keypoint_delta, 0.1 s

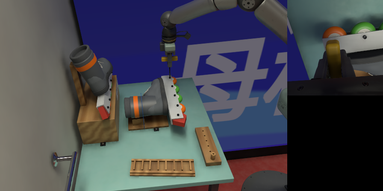R 84 632 1138, 0 100 0, 0 0 -100, 17. Base. Camera 833, -4 58 81, 100 7 0

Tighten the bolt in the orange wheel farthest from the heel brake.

R500501500500500483500500517 B500500500
